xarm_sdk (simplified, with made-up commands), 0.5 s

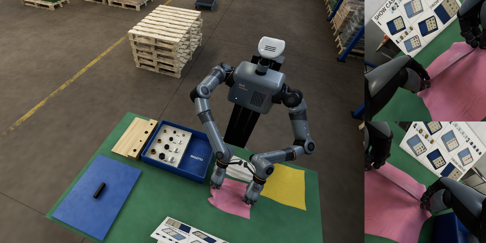R 628 47 896, -1 -1 -100, 100 8 -2, 0, tips 17 43 124, 25 58 124, 6 53 126, -13 49 121. L 615 213 895, 0 -1 -100, -100 -8 0, 0, tips 17 -41 124, 25 -58 124, 6 -53 126, -13 -50 121. Base. Camera 1148 80 1985, -58 -31 -76, -51 86 3
right.set_servo_cartesian([627.8, 46.7, 896.1, -179.1, 0.3, 94.8])
right.set_gripper_position(0)
right.move_thumb(17.0, 42.7, 123.9)
right.move_index(24.5, 58.1, 124.3)
right.move_middle(5.6, 53.5, 125.8)
right.move_ring(-12.7, 48.7, 121.3)
left.set_servo_cartesian([615.2, 213.3, 895.0, -179.9, -0.4, -85.7])
left.set_gripper_position(0)
left.move_thumb(17.4, -41.1, 123.7)
left.move_index(24.5, -58.3, 123.9)
left.move_middle(5.6, -53.1, 125.6)
left.move_ring(-12.8, -49.6, 121.2)
base.move(0.0, 0.0, 0.0)

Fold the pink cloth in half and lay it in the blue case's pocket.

right.set_servo_cartesian([625.8, 46.6, 924.2, -179.6, 0.1, 94.8])
right.set_gripper_position(3)
right.move_thumb(17.8, 54.5, 119.7)
right.move_index(23.8, 54.0, 123.0)
right.move_middle(5.6, 47.6, 123.1)
right.move_ring(-13.0, 48.6, 121.3)
left.set_servo_cartesian([613.4, 212.9, 924.4, -180.1, 0.1, -85.7])
left.move_thumb(18.0, -52.9, 119.5)
left.move_index(23.8, -54.9, 122.8)
left.move_middle(5.6, -47.1, 123.1)
left.move_ring(-12.6, -49.7, 121.2)
